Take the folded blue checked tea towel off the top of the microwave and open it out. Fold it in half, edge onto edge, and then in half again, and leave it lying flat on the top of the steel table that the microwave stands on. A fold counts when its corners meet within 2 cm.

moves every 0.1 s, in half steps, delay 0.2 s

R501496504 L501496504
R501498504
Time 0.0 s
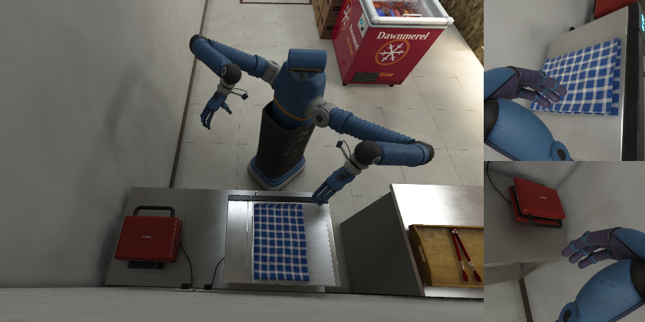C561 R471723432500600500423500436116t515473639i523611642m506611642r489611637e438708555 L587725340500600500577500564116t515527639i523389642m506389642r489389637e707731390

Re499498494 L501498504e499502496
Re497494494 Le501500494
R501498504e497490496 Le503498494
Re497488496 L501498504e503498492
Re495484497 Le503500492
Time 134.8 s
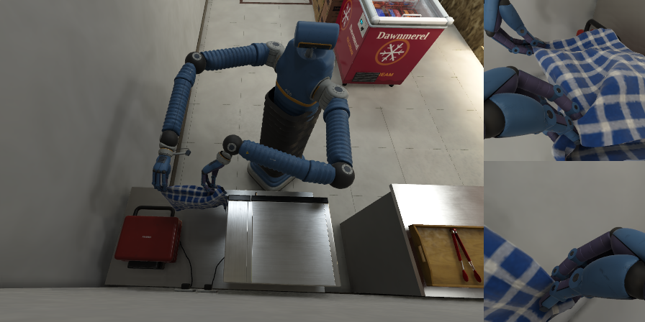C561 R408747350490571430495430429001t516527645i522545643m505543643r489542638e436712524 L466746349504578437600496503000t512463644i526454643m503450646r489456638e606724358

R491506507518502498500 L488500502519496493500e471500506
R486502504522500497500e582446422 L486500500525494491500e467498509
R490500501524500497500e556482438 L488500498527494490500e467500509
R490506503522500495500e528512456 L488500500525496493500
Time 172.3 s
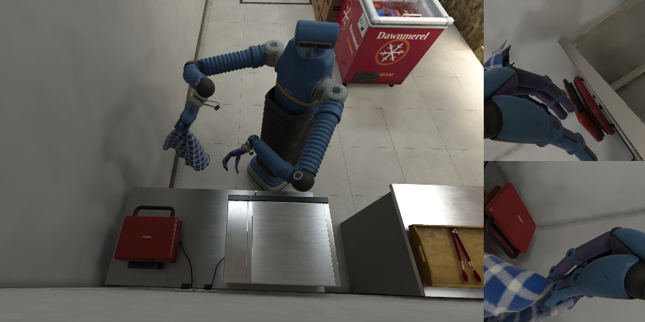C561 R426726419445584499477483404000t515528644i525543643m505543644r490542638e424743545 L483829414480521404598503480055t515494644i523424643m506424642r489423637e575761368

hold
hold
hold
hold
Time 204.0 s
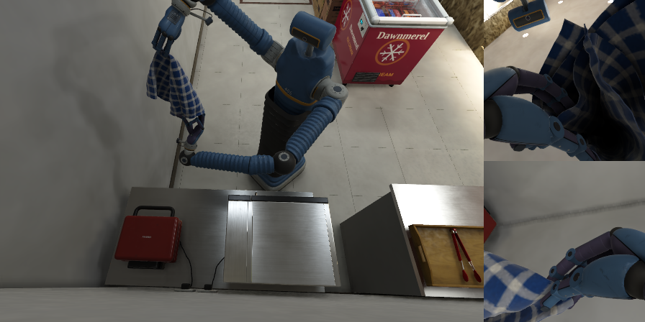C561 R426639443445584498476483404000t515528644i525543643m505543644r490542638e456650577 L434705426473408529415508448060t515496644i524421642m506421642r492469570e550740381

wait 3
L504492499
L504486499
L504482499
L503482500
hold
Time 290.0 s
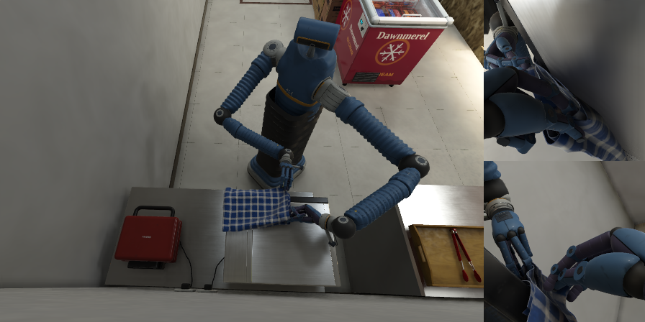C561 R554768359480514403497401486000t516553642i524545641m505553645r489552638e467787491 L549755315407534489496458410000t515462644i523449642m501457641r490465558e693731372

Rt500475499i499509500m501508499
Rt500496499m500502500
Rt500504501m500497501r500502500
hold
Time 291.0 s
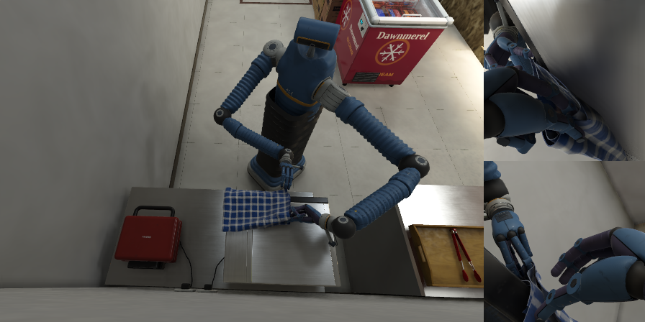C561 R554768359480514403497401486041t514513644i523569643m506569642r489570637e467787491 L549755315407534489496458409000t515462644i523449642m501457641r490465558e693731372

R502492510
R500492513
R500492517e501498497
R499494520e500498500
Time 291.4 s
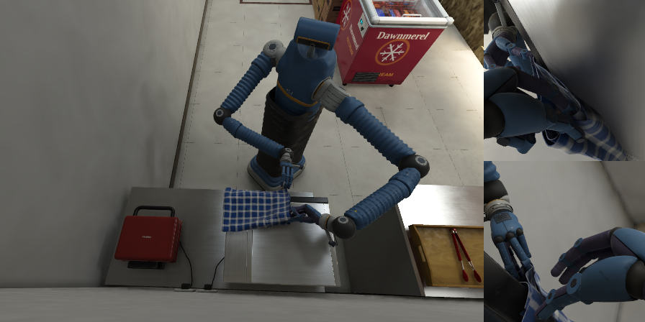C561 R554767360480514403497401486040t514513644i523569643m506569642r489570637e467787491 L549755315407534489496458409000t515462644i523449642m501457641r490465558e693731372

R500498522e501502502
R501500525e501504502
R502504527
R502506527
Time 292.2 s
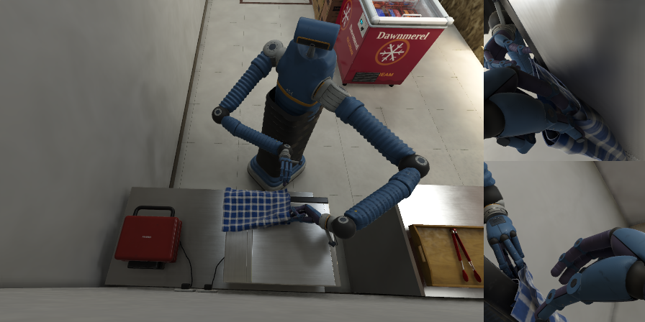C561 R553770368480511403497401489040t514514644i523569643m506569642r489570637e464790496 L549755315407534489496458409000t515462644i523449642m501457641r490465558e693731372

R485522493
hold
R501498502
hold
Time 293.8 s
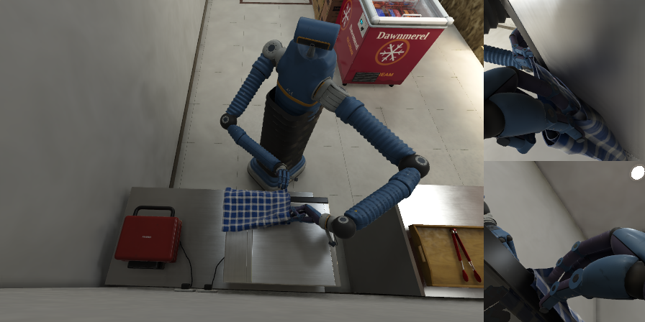C561 R552779361480478404504402522018t515526645i523559642m506560642r490561637e476807496 L549755315407534489496458410000t515462644i523449642m501457641r490465558e693731372

R500476511e510516505
R501476519e504510505
R501476519498500501500
R500484513
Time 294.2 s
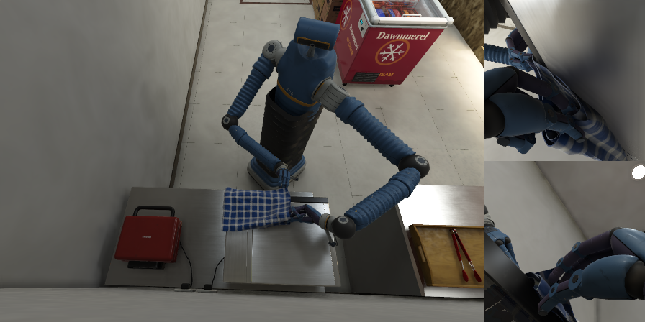C561 R553776360480478404504402521022t515523645i523560643m506560642r490561637e478810498 L549755315407534489496458409000t515462644i523449642m501457641r490465558e693731372

hold
hold
hold
R500488506506500498500t500503500i500496500m500497500r500497500
R500478511512500498500t500505500i500494500m500495500r500495500
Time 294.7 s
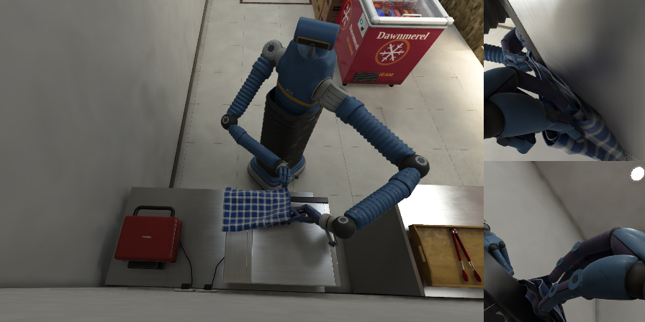C561 R553773362480478405505403522022t515523645i523560643m506560642r490561637e477811499 L549755315407534489496458409000t515462644i523449642m501457641r490465558e693731372

R499474513516500496500r500495500
R498478511516500496500t500504499i500494499m500495500r500495500
R501486508510500498500t500504499i500494499m500495500r500495500
Rt500504500m500495500r500495500
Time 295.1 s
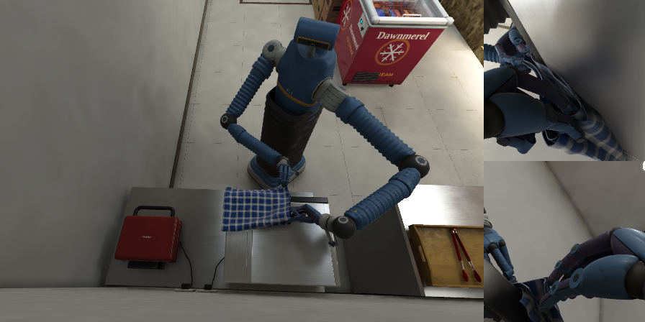C561 R552770363480485403503401515013t515527645i523555643m506555642r490556637e475811500 L549755315407534489496458409000t515462644i523449642m501457641r490465558e693731372

R501496502t500505499i500496500m500495500r500495500
R501498502t500505499i500496500m500495500r500495500
Ri500496500m500495500r500495500
Rt499505499i500495500m500495500r500495500
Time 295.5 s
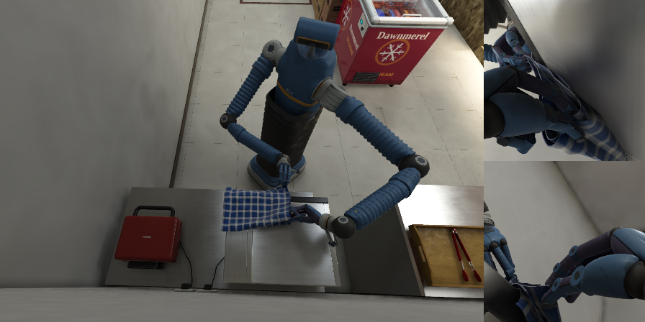C561 R553770364480490403502401510001t515533644i523548642m506549642r490549638e475811501 L549755315407534489496458409000t515462644i523449642m501457641r490465558e693731372

R500496504t499500500i500494500m500494499r500495500
Rt499501500i500497499m500498499
Rt501514499i498493496m500495497
Rt502528496i496488493m500492495
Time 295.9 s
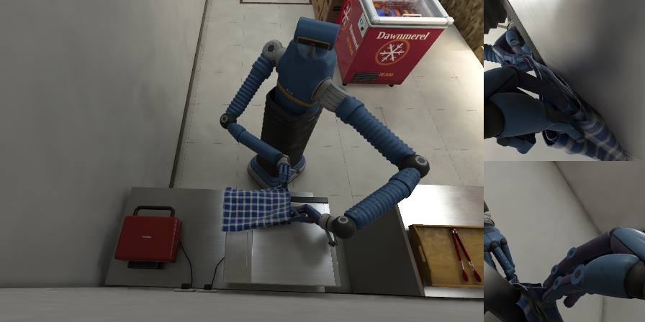C561 R553770364480490403502401510000t515534644i524546643m506547644r489544638e475811501 L549755315407534489496458409000t515462644i523449642m501457641r490465558e693731372

Rt503537492i495484490m499489493
Ri495484491
Rt502534492
Rt501534492m500491496
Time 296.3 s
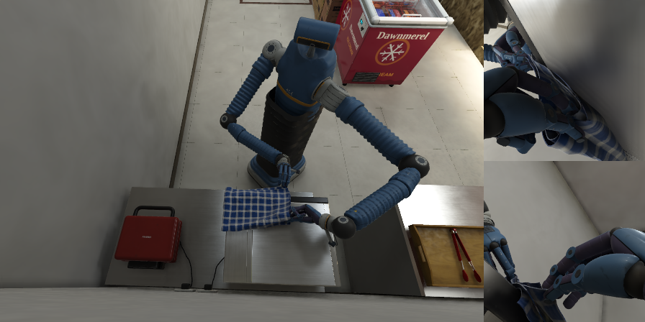C561 R553770364480490403502401510000t516539643i526543642m506545642r490542638e475811501 L549755315407534489496458409000t515462644i523449642m501457641r490465558e693731372

Ri491485493
hold
Ri492483492
Ri495481490
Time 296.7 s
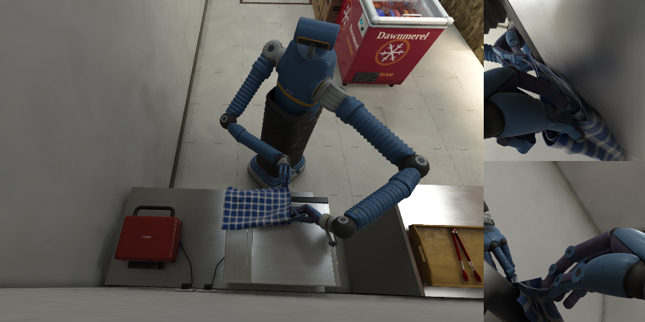C561 R553770364480490403502401510000t516540643i524545642m506543642r490542638e475811501 L549755315407534489496458409000t515462644i523449642m501457641r490465558e693731372

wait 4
Ri495480489
R501492502
R501482502506500498500
R500470500510500498500i493482490e502488489
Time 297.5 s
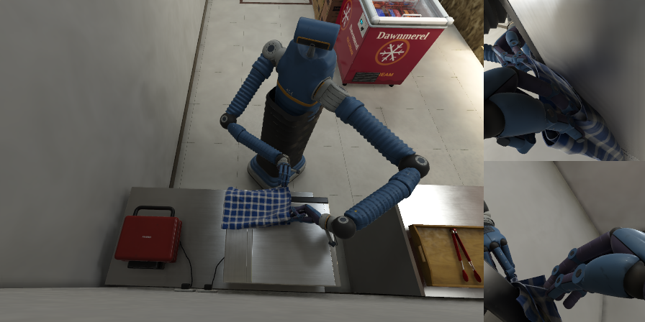C561 R553770364480490403502401510000t515541643i523546643m506544642r490542638e475811501 L549755315407534489496458409000t515462644i523449642m501457641r490465558e693731372

R500466500510500498500e496474482
R501466497510500498500e492462478
R502470495510500498500m499488494e493460475
R501470491509500496500e496460474
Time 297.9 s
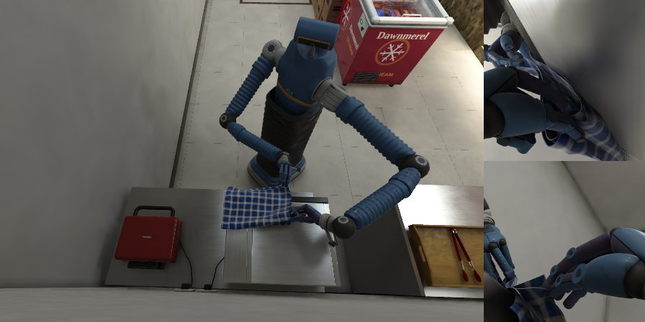C561 R552766363480495402501400505000t515541643i524545643m506545642r490542638e474808499 L549755315407534489496458409000t515462644i523449642m501457641r490465558e693731372

R502472489507500497500
R501472487506500500500
R501474487506500500500e502470476
R501472487506500498500e498456473
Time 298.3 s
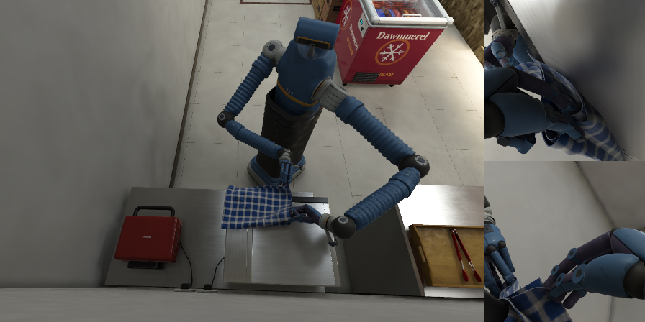C561 R553761361480502402499400498000t514543643i523546644m505542642r490542638e472800495 L549755315407534489496458409000t515462644i523449642m501457641r490465558e693730372

R501472485506500498500e498454473
R501474487506500500500e502458476
Re503478484
Ri494479489
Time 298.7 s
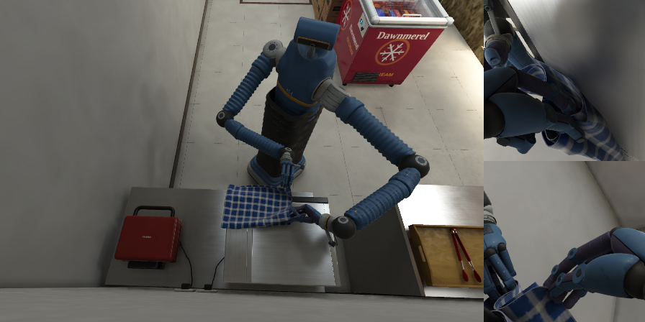C561 R553755356480507402498400493000t514544643i523547644m505541642r490542638e471792491 L549755315407534489496458409000t515462644i523449642m501457641r490465558e693731372

hold
R499494503
Rt503528492m501490495
Ri493486492
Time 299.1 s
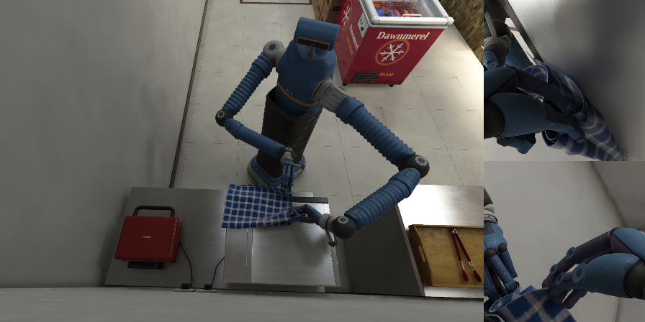C561 R553755355480509402498400491000t515545643i525546644m505541642r490542638e470790490 L549755315407534489496458409000t515462644i523449642m501457641r490465558e693731372

hold
R499496503t501525492
Rt501524491i493487493
hold
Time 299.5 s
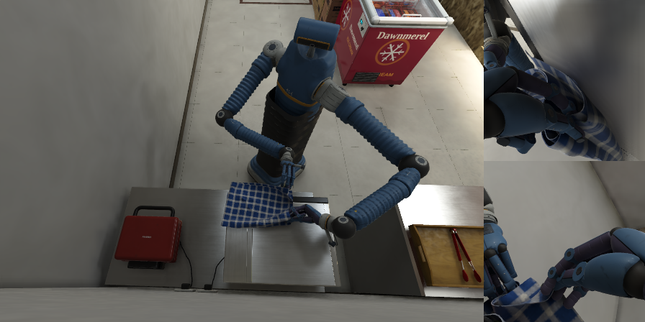C561 R553754355480509402498400491000t518551643i525539641m508544643r490542638e470789490 L549755315407534489496458409000t515462644i523449642m501457641r490465558e693731372

Rt501524491
Ri494485492
hold
Rt502524492
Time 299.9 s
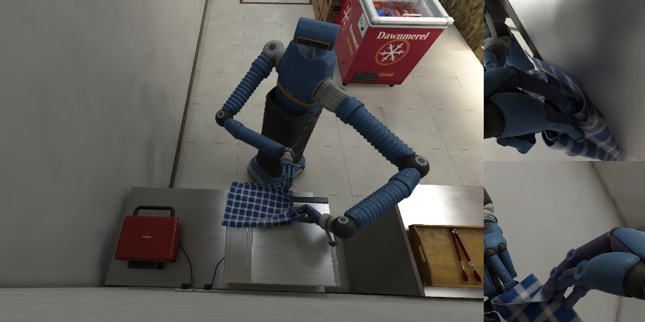C561 R553754355480509402498400491000t516551642i523540641m507543642r490542638e470789490 L549755315407534489496458409000t515462644i523449642m501457641r490465558e693731372

Ri493487493
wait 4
R505502509
R511510511
R513512512
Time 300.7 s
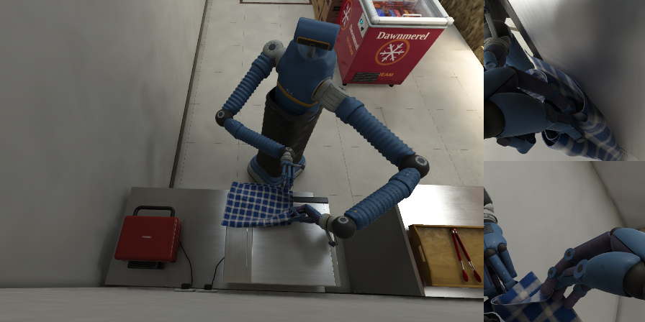C561 R553754355480509402498400491000t518551642i525539641m508543642r490542638e470789490 L549755315407534489496458409000t515462644i523449642m501457641r490465558e693731372

R513512512
R513514512e513508495
R512514510e511508496
R511512507e514508493
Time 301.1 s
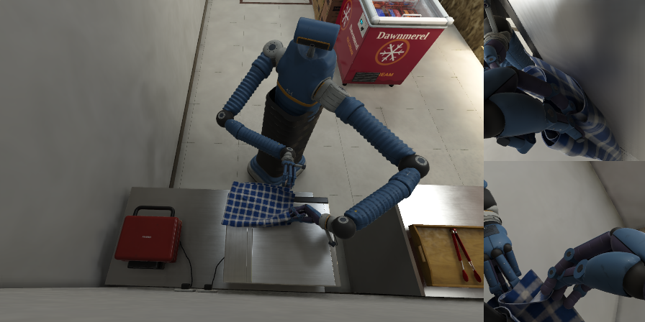C561 R555757357480509402498400491000t518551642i525539641m508543642r490542638e471792490 L549755315407534489496458409000t515462644i523449642m501457641r490465558e693731372

R512516504e516512492
R512516504e516510492
R512514504
R508506504
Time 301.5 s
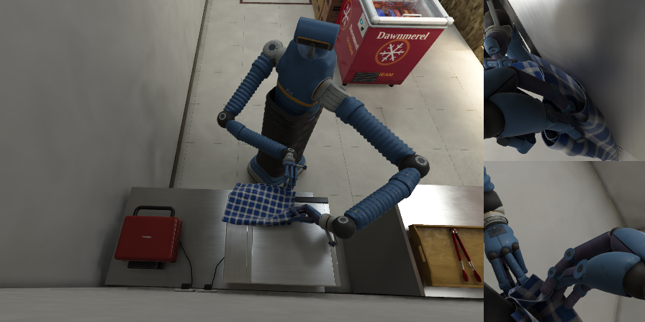C561 R558761358480509402498400491000t518551642i525539641m508543642r490542638e473794490 L549755315407534489496458409000t515462644i523449642m501457641r490465558e693731372

R501500504
hold
hold
hold
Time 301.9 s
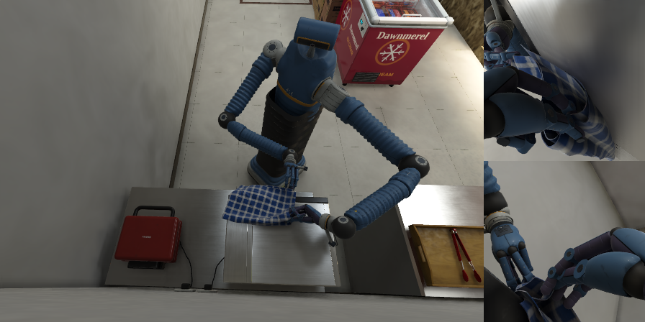C561 R559764358480509402498400491000t518551642i525539641m508543642r490542638e474795490 L549755315407534489496458409000t515462644i523449642m501457641r490465558e693731372

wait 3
Rt500523493i493488494m498490495
Rt499506499i496499498m499500498r499509501
Rt497476503i500518501m500518501r499524502
Rt498465503i500530502m500527500r500530501
Rt498450502i499532502m500522502r501520499
Rt498439501i498532502m500515501r501510498
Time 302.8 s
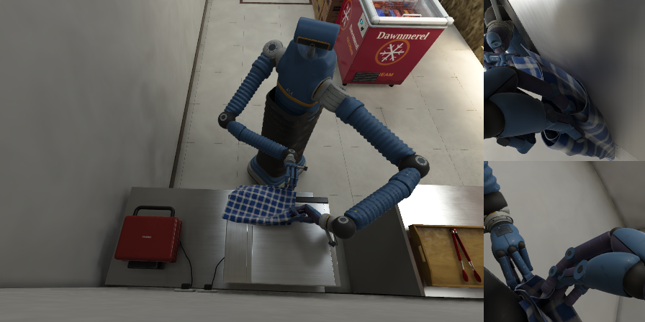C561 R559764358480509402498400491000t517555641i524543641m506547642r489551639e474795490 L549755315407534489496458409000t515462644i523449642m501457641r490465558e693731372

Rt498429498i497529503r500504499
Rt499426495i497535503m501511501
Rt503475495i498513501m501510501r500502500
Rt502507501i501498501
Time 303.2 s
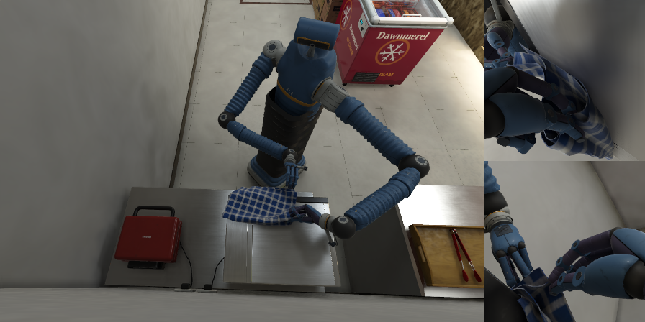C561 R559764358480509402498400491000t513550643i524557639m505559640r490572638e474795490 L549755315407534489496458409000t515462644i523449642m501457641r490465558e693731372

Rt501513502i502491501
Rm500501500
Rt499505501i501496500
hold
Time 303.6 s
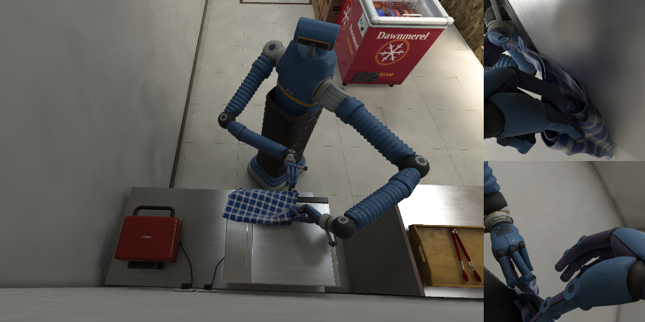C561 R559764358480509402498400491061t516501643i522580642m506574642r489575638e474795490 L549755315407534489496458409000t515462644i523449642m501457641r490465558e693731372

Rt500501500
R501494504
R501492504
R501490504
R500490504
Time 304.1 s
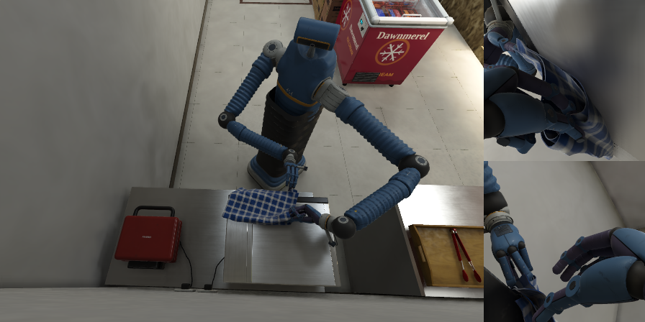C561 R559764358480509402498400491050t515509644i523574642m506574642r489575638e474795490 L549755315407534489496458409000t515462644i523449642m501457641r490465558e693731372

R500490506
R500490511
R501490515
R501492521
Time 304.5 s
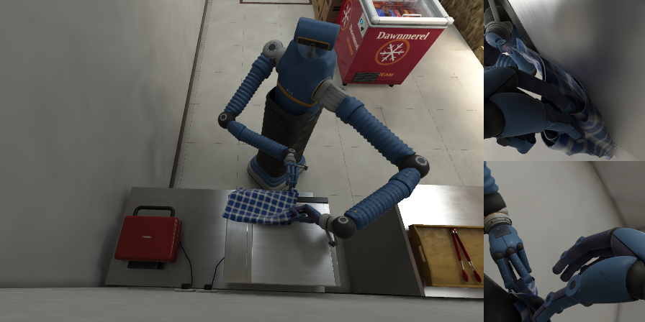C561 R559762358480509402498400491050t515509644i523574642m506574642r489575638e473795490 L549755315407534489496458409000t515462644i523449642m501457641r490465558e693731372

R501494525
R500498528e498504505
R500504528e498504505
R501512525498502501500e504512505
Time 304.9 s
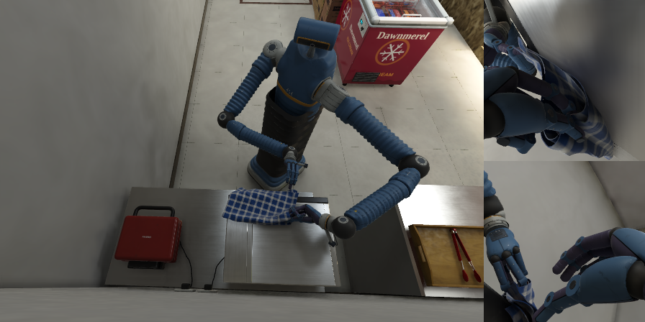C561 R559761361480509402498400491050t515509644i523574642m506574642r489575638e472796491 L549755315407534489496458409000t515462644i523449642m501457641r490465558e693731372

R500522513492508501500e520522497
R501528502486516503500e534528489
R501530497485518506500e541530485
R502528499485518506500e537526486 L501496504
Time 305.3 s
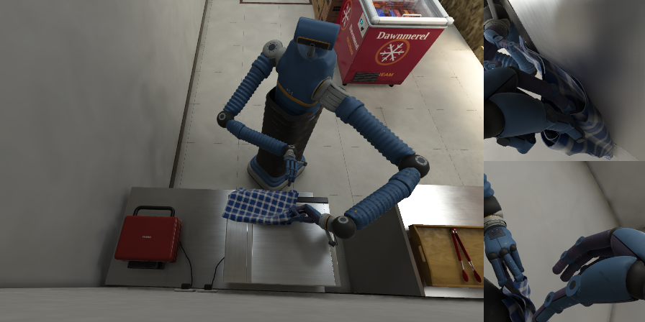C561 R559764366479508403498400492050t515509644i523574642m506574642r489575638e472798493 L549755315407534489496458410000t515462644i523449642m501457641r490465558e693731372

R501514502
hold
hold
hold
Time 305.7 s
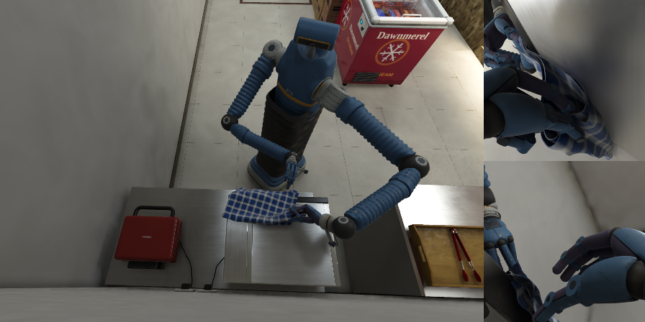C561 R559770365467497406502400503050t515509644i523574642m506574642r489575638e478803491 L549755315407534489496458409000t515462644i523449642m501457641r490465558e693731372

hold
R501498502
hold
R501496504
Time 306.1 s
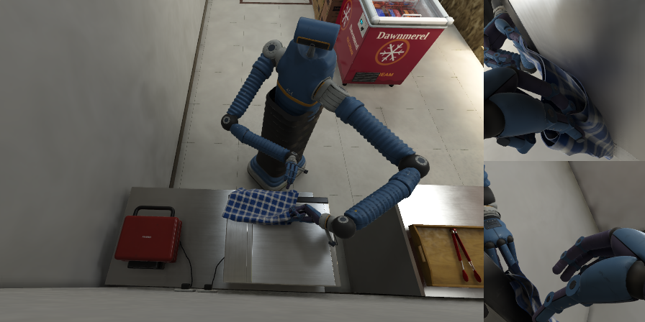C561 R558770365466497406501400503050t515509644i523574642m506574642r489575638e478803492 L549755315407534489496458410000t515462644i523449642m501457641r490465558e693731372

hold
hold
R501496504499502498500
R507496495503514497500t500496500i500503500m500504500r500503500
R514494486507526495500t500493499i500507500m500507500r500507500
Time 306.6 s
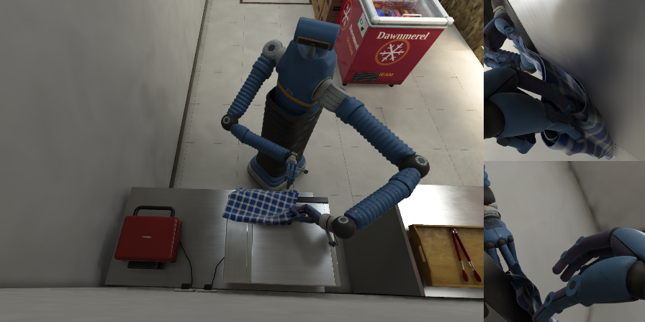C561 R559770365467497406501400503050t515509644i523574642m506574642r489575638e478803491 L549755315407534489496458409000t515462644i523449642m501457641r490465558e694731372

R521494482511530496500t500491499i500508500m500508500r500508500
R519494482511530496500i500506500r500506500e574510459
R510492481509526495500e565502463
R500494478507520495500
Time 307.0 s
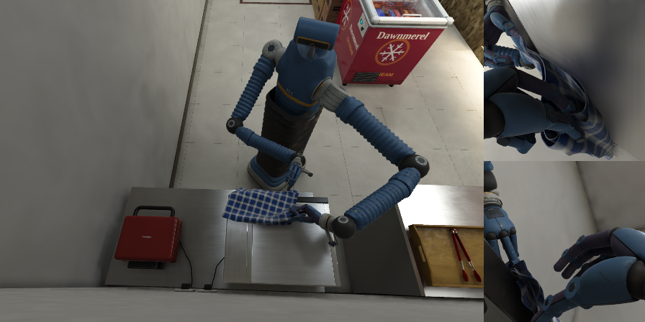C561 R560770362453502412499400498062t515503643i523580642m506580642r489581638e488807487 L549755315407534489496458409000t515462644i523449642m501457641r490465558e693731372

R492494478507514495500
R490492478505510496500
R490494478505508496500
R492492478503506497500
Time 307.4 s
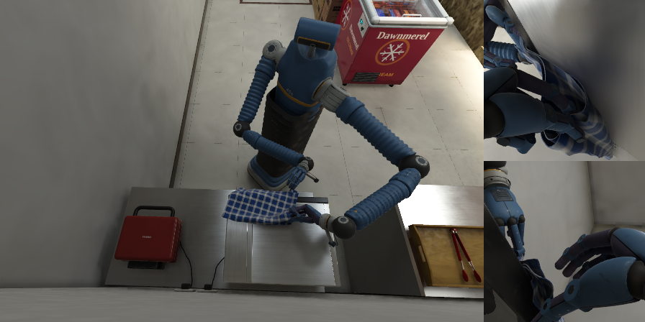C561 R560770357440509421494400493068t515500643i523583642m506582642r489583638e498807481 L549755315407534489496458409000t515462644i523449642m501457641r490465558e693731372

R491486482503504497500
R494480489502504499500e515484484
R497472497502502499500e506474481
R501470502e499468481
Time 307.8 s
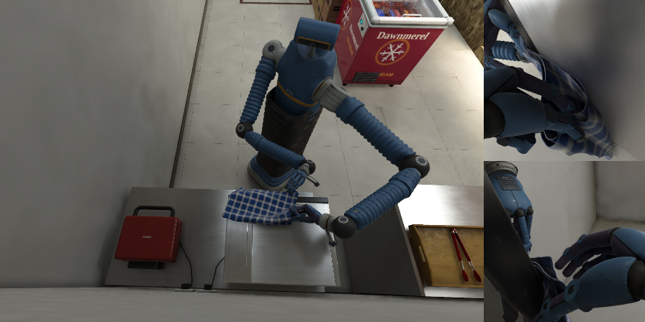C561 R558769352436513424491401490068t515500643i523583642m506582642r489583638e502806478 L549755315407534489496458409000t515462644i523449642m501457641r490465558e693731372

R501480504e501480487
hold
hold
hold
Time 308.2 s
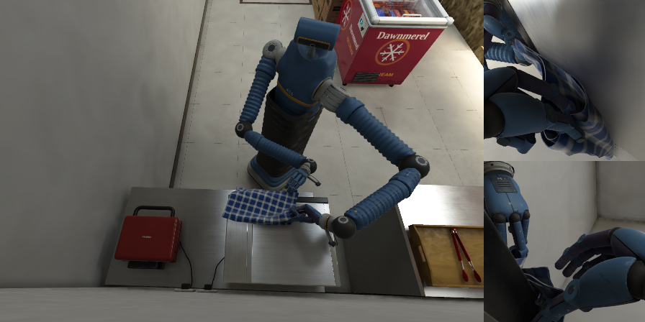C561 R558765351436514425491401489068t515499643i523583642m506582642r489583638e501801476 L549755315407534489496458409000t515462644i523449642m501457641r490465558e693731372

hold
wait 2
R501492504t500502500i500497500m500497500r500497500
R502486506t500505501i500494500m500494500r500494500
R502484506t500508501i500491500m500491500r500491500e507484489
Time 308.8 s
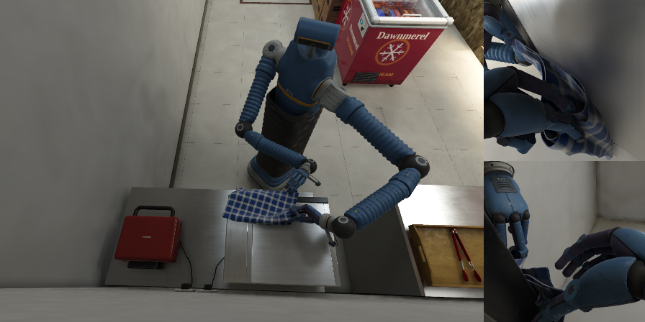C561 R558765351436514425491401489068t515499643i523583642m506582642r489583638e501801476 L549755315407534489496458409000t515462644i523449642m501457641r490465558e693731372

R502486506t500511501i500490500m500489500r500490500e501474485
R504486505t500511501i500489500m500489500r500489500e498470484
R504490505t500510501i500495500m500495500r500495500e501474485
R502488506t500504500i500495500m500496500r500496500e505482490
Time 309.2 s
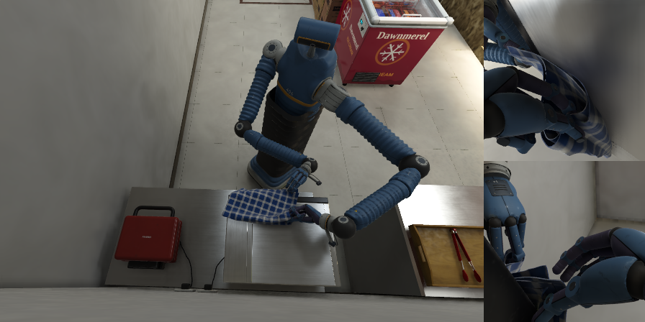C561 R558762352435514425491401489048t515509644i523572642m506571642r489573638e500798475 L549755315407534489496458410000t515462644i523449642m501457641r490465558e693730372

R502488506i500498499r500497500
R502490506t500508501i499494499m500496499r500493500
R502492506t500501500i499500500m500499500r500499500
Rt500501500i500501501m500501500
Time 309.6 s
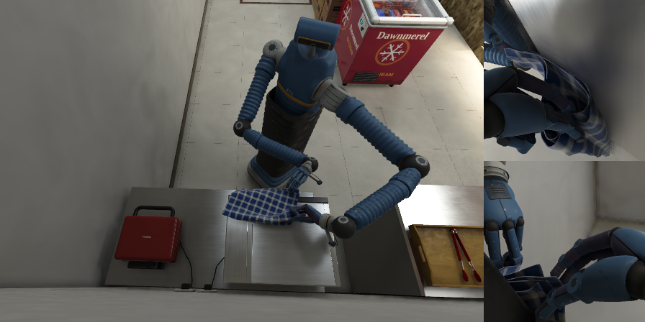C561 R559761352436514425491401489036t515515644i523566642m506566642r489567638e499794473 L549755315407534489496458410000t515462644i523449642m501457641r490465558e693730372

hold
Rm500501500
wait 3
R497488499513500495500
R495482491526500490500e506472483
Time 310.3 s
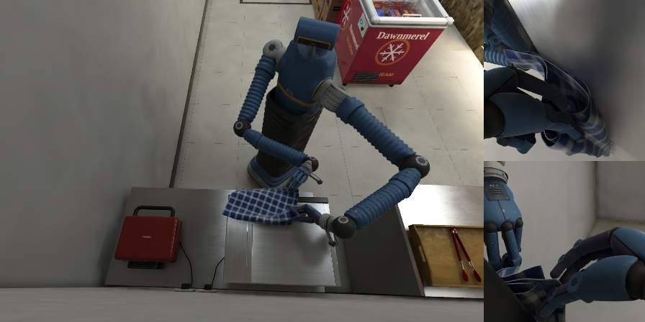C561 R559760352436514425491401489034t515517644i523566642m506566642r489566638e499794473 L549755315407534489496458409000t515462644i523449642m501457641r490465558e693730372

R495480487532498488500e497448475
R494482485532498488500e495440476
R494486485532496488500e496442478
R493486488530494489500e494446483
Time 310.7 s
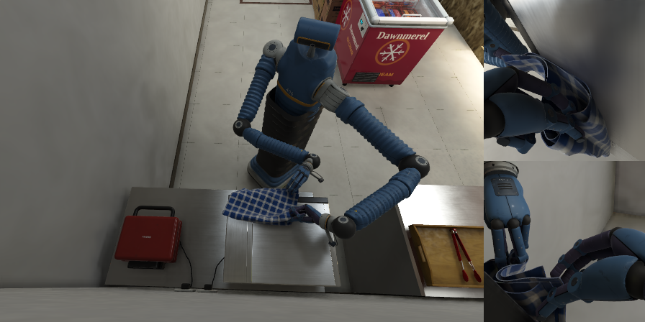C561 R558759350437529428486405474034t515517644i523566642m506566642r489566638e498789471 L549755315407534489496458409000t515462644i523449642m501457641r490465558e693731372

R496492495519496493500e500464487
Re506488493
R501496504
hold
